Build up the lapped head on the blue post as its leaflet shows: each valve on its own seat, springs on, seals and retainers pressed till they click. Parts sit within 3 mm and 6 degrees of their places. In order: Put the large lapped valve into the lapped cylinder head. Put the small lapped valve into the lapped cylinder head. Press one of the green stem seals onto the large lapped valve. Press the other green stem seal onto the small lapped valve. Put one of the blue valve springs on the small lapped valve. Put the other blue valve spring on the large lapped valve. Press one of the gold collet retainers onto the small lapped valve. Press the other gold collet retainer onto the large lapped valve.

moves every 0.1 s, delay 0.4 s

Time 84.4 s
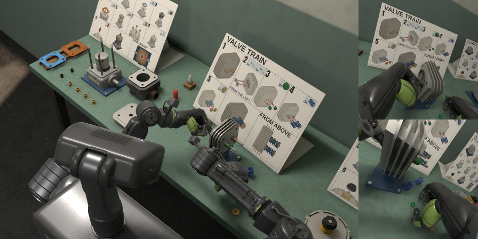C545 R541775446500600500590500543016t518525606i517568608m506543574r490540566l478539559e567733377 L527751480570556456447499415000t521456580i518455624m506456574r490460566l478461560e435773443

R500507499 Li499497501
R500504499 Li499497501
hold
Rt499500500
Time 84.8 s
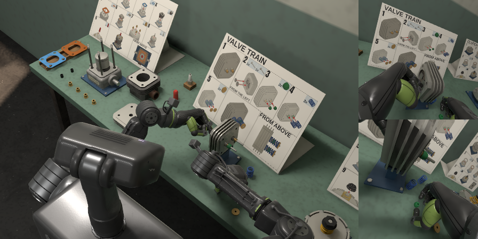C545 R541779447500600500590500543016t518525606i517568608m506543574r490540566l478539559e568732377 L527751480570556456447499415000t521456580i517454624m506456574r490460566l478461560e435774443

Rt500505500i500496500
hold
Ri500496500
Rt500502500i501496500
Ri501496500
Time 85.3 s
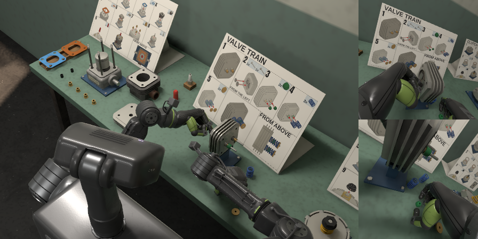C545 R541782447500600500590500543015t517525606i517568607m506543574r490540566l478539559e567734377 L527751480570556456447499415000t521456580i517452625m506456574r490460566l478461560e435774443

Rt500502500i501496500
Rt500503500i500496500
Rt500503500i500496500
Rt500503500i500496501
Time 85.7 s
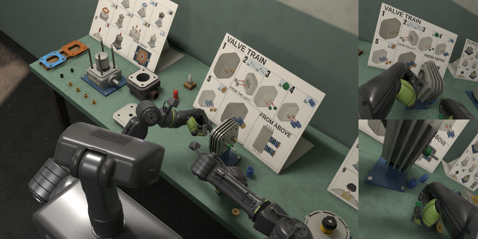C545 R541782447500600500590500543008t518531606i518563607m506543574r490540566l478539559e567734377 L527751480570556456447499415000t521456580i517452625m506456574r490460566l478461560e435774443

Rt500500499i500499499
Rt500502498i500497498m501500497r500500497l501501498 Li500499500
hold
Rt501504499i501496499m500500497r500500497l501501497
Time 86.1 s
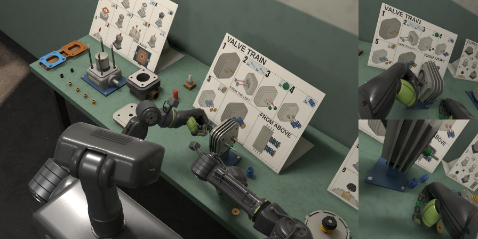C545 R541782447500600500590500543004t517533607i518560608m506543574r490540566l478539559e567734377 L527751480570556456447499415000t521456580i517452625m506456574r490460566l478461560e435774443

R501497498m500500497r500500497 Li499500500
R501494498m500500497r500500497l500500498 Li499497501
R500489499m500500497r500500497l500500498
R500486499m500500497r500500497l500500498 Li499499501
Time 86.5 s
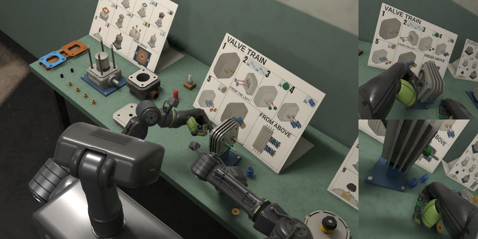C545 R541782447500600500590500543003t517533606i518559607m507543572r490540564l479540558e567734377 L527751480570556456447500415000t521456580i517451625m506456574r490460566l478461560e435774443

R500486499 Li500499500
R500487498m500501498r500501498l500501498 Li500502499
R500491498 Li500503499
hold
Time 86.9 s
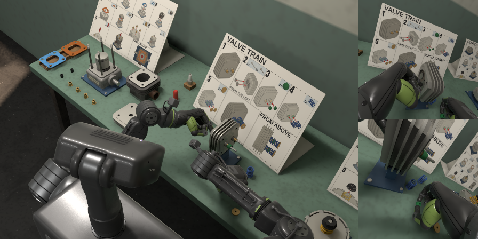C545 R541779447500600500590500543003t518533606i519559608m506544568r490540560l479540555e568733377 L527751480570556456447499415000t521456580i517450625m506456574r490460566l478461560e435774443

R500499499m500500499r499502499
hold
L500499499
R501496499501500502500 L498499505
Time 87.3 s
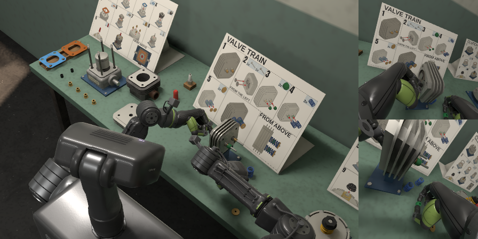C545 R541775447500600500590500543003t518533606i519559608m506544565r490541558l478541552e568731378 L527751480570556456447499415000t521456580i517453624m506456574r490460566l478461560e436774443

R502492499503501504500 L497499511
R504489500506502508500e509498490 L504498517
R505488501508503512500 L512498518
R507487503510503515500 L515498510i500498501
R508488503511503516500 L512499500
R509488504511503516500 L508499494i500499500
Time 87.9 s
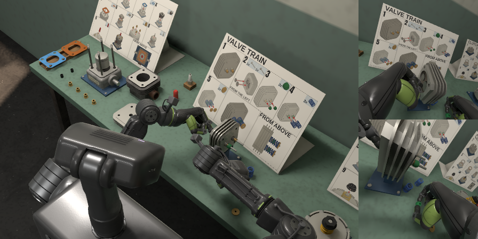C545 R542774447498600501590502543003t518533606i519559608m506544565r490543557l478541552e569731377 L527751482570556456447500415000t521456580i517454624m506456574r490460566l478461560e435773444

R509489504511503516500 L505498493
R509490506511504516500 L503498496
R509490506511504516500e507507481 Li499498501
R509491506511503516500 L501499498i499497501
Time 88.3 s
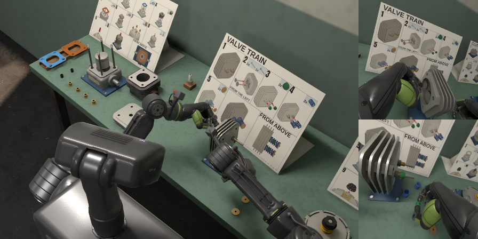C545 R544768449477596516591515539003t518533606i519559608m506544565r490543557l478541552e574732369 L532751487570556456447499415000t521456580i517452625m506456574r490460566l478461560e440770447

R510491506511503516500 Li500498501
R509492507511503516500 Li500502499
R508492507511504516500
R507493507511504516500
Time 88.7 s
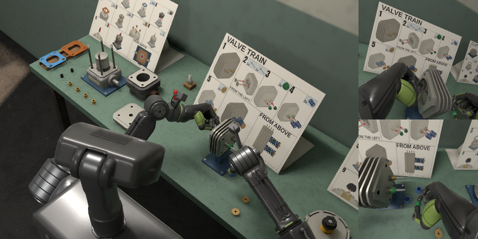C545 R546765452459586530588528538003t518533606i519559608m506544565r490543557l478541552e577736361 L533751486570556456447499415000t521456580i517453624m506456574r490460566l478461560e440770446

R508493507511504516500 Li500503499
R507493508511503516500 Li500499500
R506493508511503516500
R505494508511503516500 Li500500501
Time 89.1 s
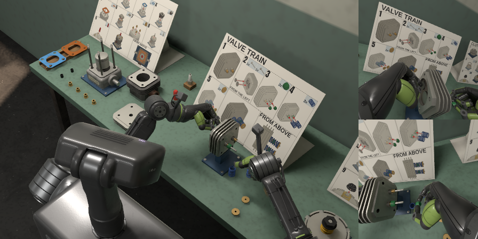C545 R550760456443569545582542540003t518533606i519559608m506544565r490543557l478541552e578741354 L533751486571556456448500415000t521456580i517450625m506456574r490460566l478461560e440770446

R503494508511504516500 Li501504499
R501494509511504515500e493512496
R501494508510503515500 Li501504498
R500495506508502512500
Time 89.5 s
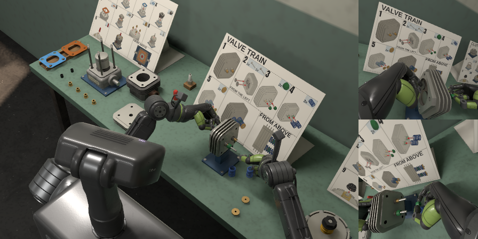C545 R552757461432545557572554543003t518533606i519559608m506544565r490543557l478541552e576747349 L533751486571556456448500415000t521456580i517450625m506456574r490460566l478461560e440770446

R499497504505502508500
R499497501503501504500 Li500502499
hold
hold
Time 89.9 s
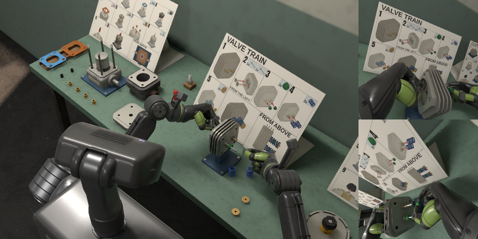C545 R554753466427516567560563550003t518533606i519559608m506544565r490543557l478541552e573752347 L533751486570556456448499415000t521456580i518454624m506456574r490460566l478461560e440770446

hold
R495500503
R491500508 Li499500500
R491500508t499503499i500496497
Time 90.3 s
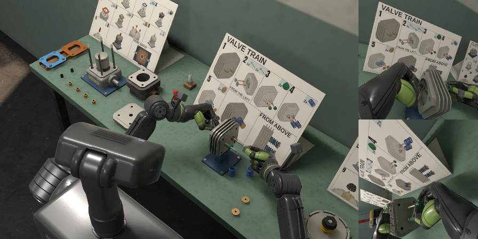C545 R553752467428507569555565552003t518533606i519559608m506544565r490543557l478541552e572754347 L533751486571556456448499415000t521457580i518455623m506456574r490460566l478461560e440770446

R493499506 Li499498501
R493499505 Li499497501
R492499506 Li499496501
R492499507 Li499496501
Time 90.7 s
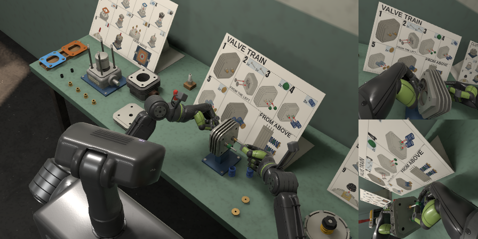C545 R552753469427507569556565552003t518533606i519559608m506544565r490543557l478541552e571755349 L533751486571556456448500415000t521457580i518456623m506456574r490460566l478461560e440770446

R490500508 Li499497501
Li499495502
R498499500t501501500i500499501m500500501r500500501
Rt501501500m500500502r500499501l501500501 Li500499500
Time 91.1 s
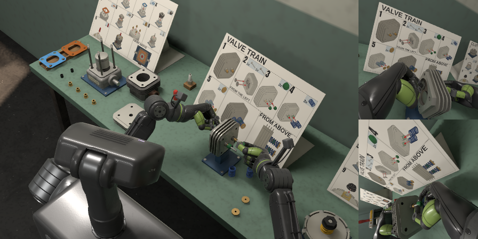C545 R548753472428507569556564552003t517533606i519558606m506544565r490543557l478541552e569755352 L533751486571556456448500415000t521456580i517454624m506456574r490460566l478461560e440770446

Rm500500503r500499502l501499502
Li500501500
Rt500499499i500502500m500500502r500500502 Li499499500
Rt499496500i499506501m500500502r500500502l500499504 Li500499500
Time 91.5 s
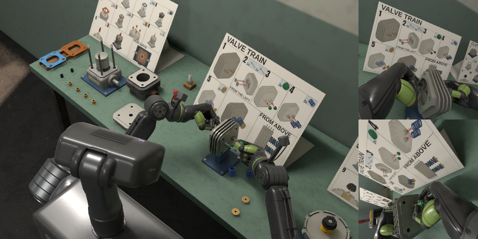C545 R546753474428507569556565552000t518535606i519556606m506544565r490542558l478541552e568755354 L533751486570556456447499415000t521456580i517450625m506456574r490460566l478461560e440770446

R500499499t499493500i498509501m500498505 Li500501500
Rt500493501i499508501m500498505r500500502l500500503 Li499498501
Rt500496500m500499505r500500502l500500502
Rr500500502 Li500501499
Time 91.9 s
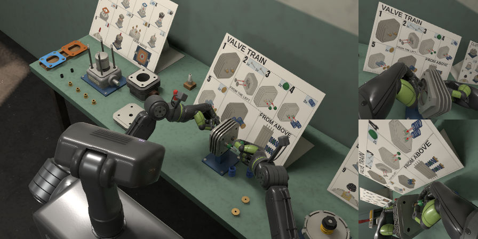C545 R546753474428507569556564552001t518535606i519557607m506544567r490542560l479540554e568755354 L533751486571556456448499415000t521456580i517450625m506456574r490460566l478461560e440770446

Rm500501502r500500502 Li500503499
R500499498r500500502l501500501
R503499494501499500500
R507499489501498501500r500499501 Li500501500
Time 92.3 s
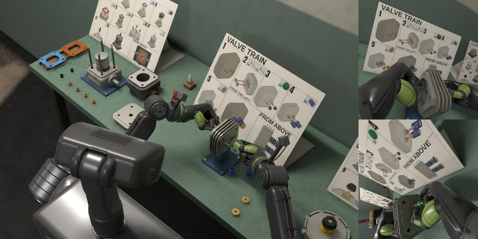C545 R546753474428507569556564552011t517528606i518566608m507542573r490542563l478539558e568755355 L533751486570556456447499415000t521456580i517450625m506456574r490460566l478461560e440770446

R507499491r500499501
R503499496500499500500
hold
hold
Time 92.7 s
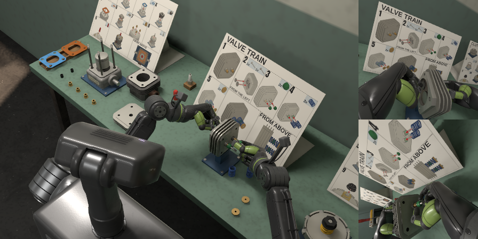C545 R547753474427506568555564553012t517528606i518566608m506543574r490541565l479539559e568755354 L533751486570556456447499415000t521456580i517452624m506456574r490460566l478461560e440770446

hold
Rt500505501i500495500
hold
Rt500504500i500495500
Ri501495500
Rt500501500i501495500
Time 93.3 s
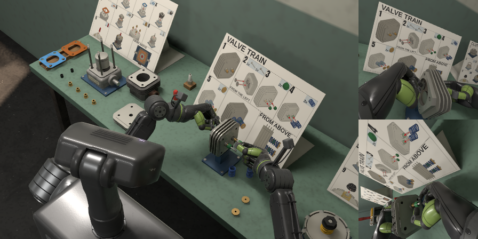C545 R548753472426506567554564554012t517528606i518566608m506543574r490540566l479539560e569755352 L533751486570556456448499415000t521456580i517452625m506456574r490460566l478461560e440770446

Rt500502500
Rt500503500
Rt500501498i500497498 Li500502499
Rt501504497i501494496m500500498r500500498l500500498
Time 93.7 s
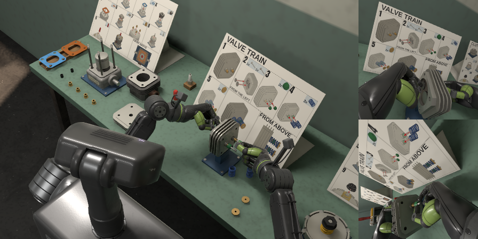C545 R548753472426506567554564554004t517533607i518560608m507543574r490540566l479539560e569755352 L533751486570556456448499415000t521456580i517452625m506456574r490460566l478461560e440770446

Rt501507496i501491495m500500497r500500497 Li500503499
R499498499m500500497l501500497
R497499502t501508496m500500497r500500497
R494499505t500508496i502491495m500500497r500500497l501501498 Li500502499
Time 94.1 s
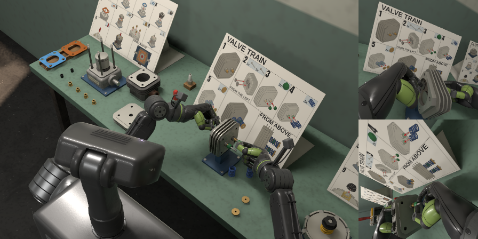C545 R548753472426506567554564554002t517533607i518558609m507543574r490540566l479539560e569755352 L533751486571556456448499415000t521456580i517452625m506456574r490460566l478461560e440770446

R493499506m500500497l500500498
R493499505m500500497r500500497l500500498
R493500505 Li500503499
R491500506m500500497r500501497l500501498
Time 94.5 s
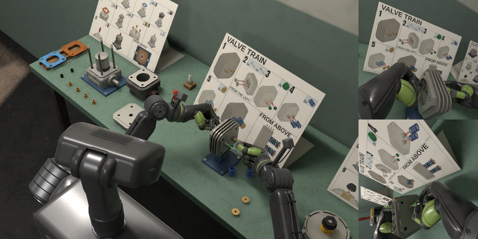C545 R548753472426506567554565554002t518533607i518558608m507543571r490540562l479539557e569755353 L533751486570556456448499415000t521456580i517452625m506456574r490460566l478461560e440770446

R488500509
R488500510 Li500503499
Rm500501498r500501498l500501498 Li500502499
hold
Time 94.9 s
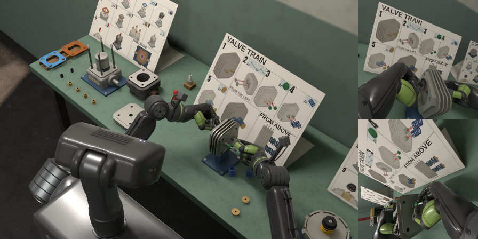C545 R546753474426506567554564554002t517533607i519558608m507543567r490540559l479540554e568755355 L533751486570556456448500415000t521456580i517452624m506456574r490460566l478461560e440770446

hold
R493500505m500501499r499501499 Li500500499
R497499501
R501499497
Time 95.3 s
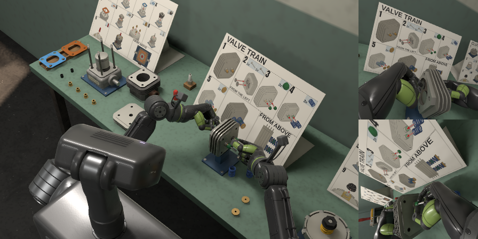C545 R545753475427506568555564554003t517533606i519558607m507544564r490541557l478541552e567756356 L533751486570556457448500415000t521456580i517452625m506456574r490460566l478461560e440770447

R505499494
R506499492
Li500499500
hold
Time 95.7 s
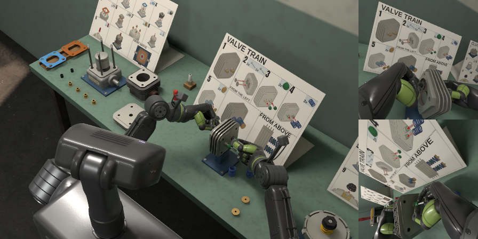C545 R545753475426506567554564554004t517533606i519558608m507545563r490542556l478541551e567755356 L533751486570556456448499415000t521456580i517454624m506456574r490460566l478461560e440770446

hold
Rt501505497i501495497
Rt500501500i500499500
Rt500498500i500502500 Li499498501
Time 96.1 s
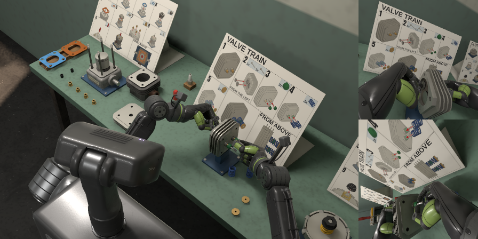C545 R546753474426506567554564554003t517533607i519557609m507545563r489542556l478541551e568755354 L533751486570556456447499415000t521457580i518455623m506456574r490460566l478461560e440770446

Rt500494502i500504500 Li499497501
Rt500493500i499510499m500499504r500500503l500499503
Rt500496499m500498507r500499504 Li499496501
Ri499504499m500498507r500498507l501498506
Rm500500506r500500504
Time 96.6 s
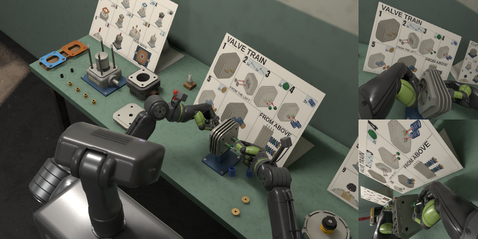C545 R547753473426506567554564554004t517533607i519558609m507545563r489542556l478542551e568755354 L533751486570556456448500415000t521456580i518455624m506456574r490460566l478461560e440770446

Rm500500505r500500504l500500503 Li499496501
R498498500l500500502 Li499495502
R496498502r500500502
R494498504r500500502 Li499495502
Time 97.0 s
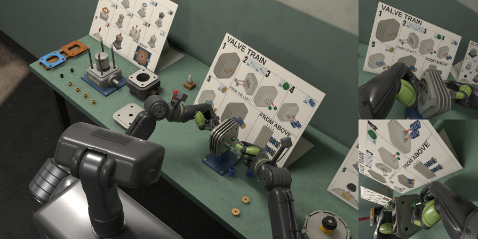C545 R547753473426506567554564554012t517528607i518566608m507543570r490541561l478540556e568755353 L533751486570556456447499415000t521456580i518454624m506456574r490460566l478461560e440770446

R495499503l501500501 Li499496501
R497499501r500499501
hold
Rr500499501
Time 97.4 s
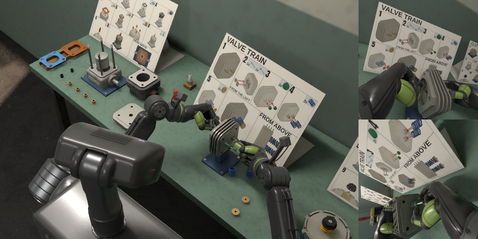C545 R546753474426506567554564554012t517527607i518566608m507543574r490541564l478539559e568755354 L533751486570556456447499415000t521456580i517452625m506456574r490460566l478461560e440770446

Rt500505500i500495500
Li500501500
Ri500495500
Rt500502500i500495500
Ri501495500
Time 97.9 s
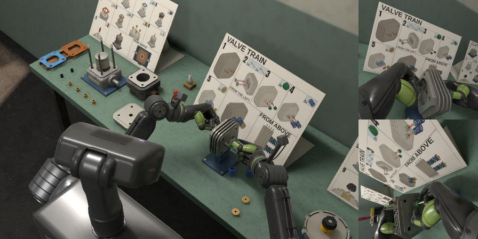C545 R545753475426506567554564554012t517527607i518566608m507543574r490540566l479539559e567756355 L533751486570556456447499415000t521456580i517449625m506456574r490460566l478461560e440770446

Rt500499500i500499500 Li500501500
Rt500500498i500498498r500500499 Li500502499
Rt501503498i501496497m500500497r500500497l500500498
Rt501505497i501494496
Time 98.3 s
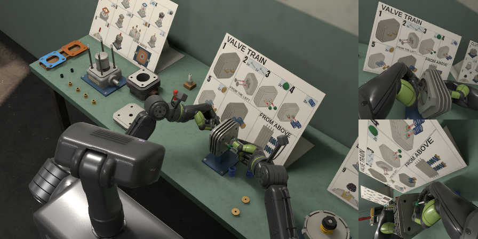C545 R545753475426506567554564554004t517532607i518559609m507543574r490540566l479539559e567756355 L533751486570556456447499415000t521456580i517450625m506456574r490460566l478461560e440770446

R501498497i501495497m500500497r500500497l501500497
R503498496t500505498i501493497m500500497r500500497e504497497 Li500503499
Rm500500497l501501498
Rt500504499i501494498r500500498l500500498
Rt500501499i500498499m500500501r500500501l500499500 Li501505499
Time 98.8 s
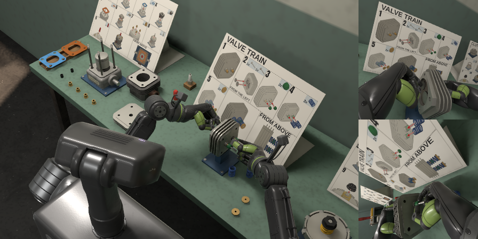C545 R545753475426506567554565554003t518533605i518559607m507543571r490540564l478539558e567756355 L533751486570556456448499415000t521456580i517450625m506456574r490460566l478461560e440770446

Rt500499499i500501499m500500502l500499501
Rt500497499i500504499 Li501504499
Rt500494500i499506500 Li500501500
R500499498t500496500i499506500m500500502r500500502l500500502
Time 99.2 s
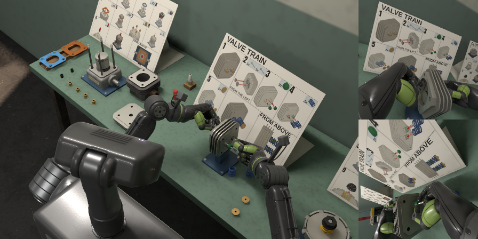C545 R545753474426506567554565554002t518533606i518558608m507543568r490540561l479540555e568755355 L533751486570556456447499415000t521456580i517451625m506456574r490460566l478461560e440770446

Rt500498501
Ri500502500m500500503r500500502 Li500499500
Rr500500502l501500502
R504499494m499500502
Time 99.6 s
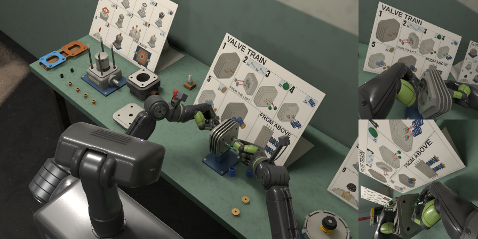C545 R546753474426506567554564554005t518531605i518561607m507543570r490540562l479539556e568755354 L533751486570556456448499415000t521456580i518454624m506456574r490460566l478461560e440770446

R509499489
R512499487 Li500499500
R510499489
R506499493
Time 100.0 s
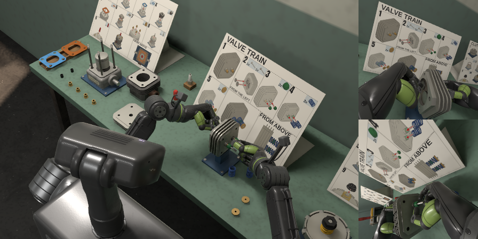C545 R546753474426506567554564554011t518528606i518566608m507543573r490540565l479539558e568755354 L533751486570556456447499415000t521456580i518454624m506456574r490460566l478461560e440770446

hold
R500498498
hold
hold
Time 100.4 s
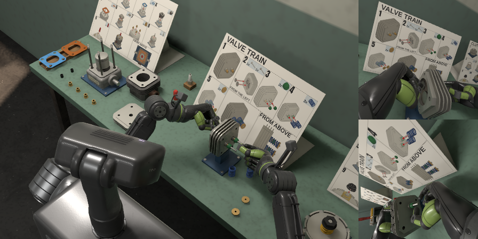C545 R550753470426506567554565554011t518528606i518566608m506543574r490540566l479539559e570755350 L533751486570556456447499415000t521456580i518454624m506456574r490460566l478461560e440770446

R503499496500500499500
R506499493500499497500t499495500i499505500
R506499492499498493500t499493501i499506500 Li499498501
R505500493498496489500t499494500
R504501494497495486500 Li499497501
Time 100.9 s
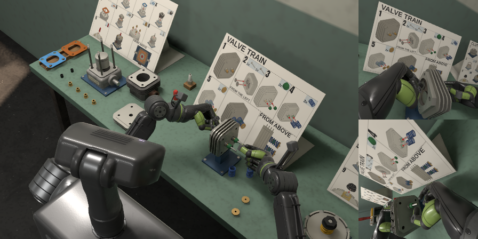C545 R551753469426506567554564554011t518528606i518566608m506543574r490540566l479539559e570755349 L533751486570556456447499415000t521456580i518454624m506456574r490460566l478461560e440770446

R505502493496495484500i500501500 Li499496501
R504502493496495483500
R503503493496495483500
R503504493496495483500 Li499496501
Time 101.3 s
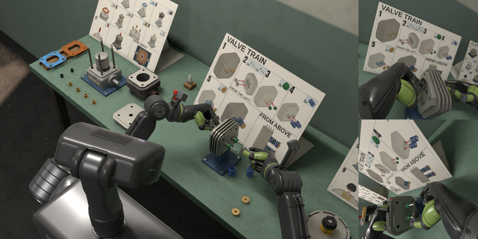C545 R553754466425517564559559555021t517522607i517572608m506543574r490540566l479539559e573753348 L533751486570556456447499415000t521456580i517453624m506456574r490460566l478461560e440770446

R503504494497495483500 Li499495501
R502505494496494483500
R502505494496494484500
R502505494496495484500 Li499494502
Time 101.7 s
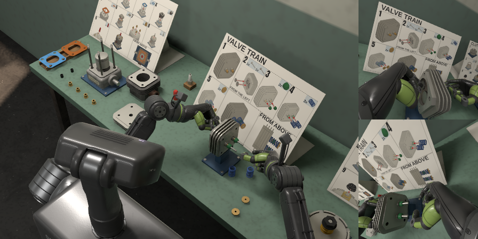C545 R555756464427539556568546557021t517521606i517572608m506543574r490540566l479539559e576748348 L533751486570556456447499415000t521456580i517453624m506456574r490460566l478461560e440770446

R501506494497495483500
R501506495497495483500e504490503
R501507495496495483500
R501507495496495483500 Li500499500
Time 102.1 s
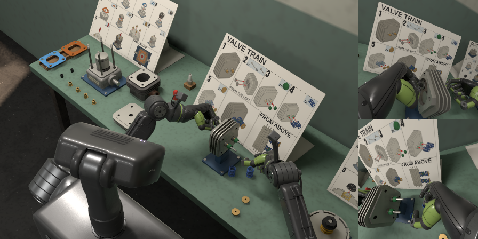C545 R556759461434557548573534560021t517521606i517572608m506543574r490540566l479539559e578744349 L533751486570556456447499415000t521456580i517453624m506456574r490460566l478461560e440770446

R500507495496495484500
R501507495496495484500 Li499499500
R501507496497495485500 Li501505498
R500506497498496488500 Li500503499
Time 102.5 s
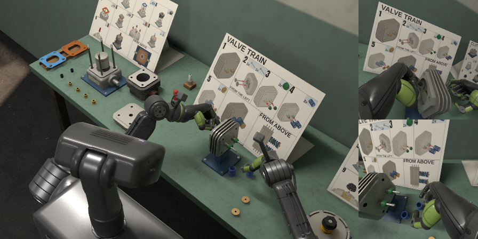C545 R557763459447575540575518564021t517521606i517572608m506543574r490540566l479539559e579740350 L533751486570556456447499415000t521456580i517448626m506456574r490460566l478461560e440770446

R500503497498497491500
R500501498 Li500503500
hold
Li500503499
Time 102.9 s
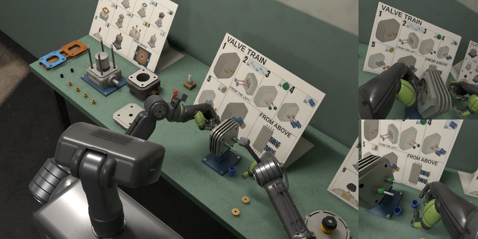C545 R558767457463587532572505569021t517521606i517572608m506543574r490540566l479539559e580738351 L533751486570556456447500415000t521456580i516448626m506456574r490460566l478461560e440770446

Li500503499
R500499499
R500503505
R499508512
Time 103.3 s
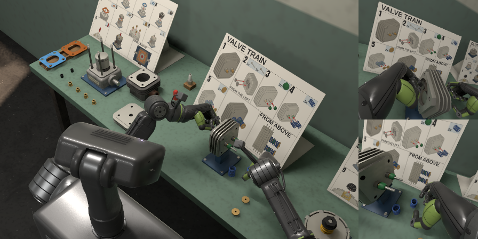C545 R559768457470591530571501571021t517521606i517572608m506543574r490540566l479539559e580738352 L533751486570556456447499415000t521456580i517451625m506456574r490460566l478461560e440770446

R499512512
R500512508
R500511503
R500509500
R500505498
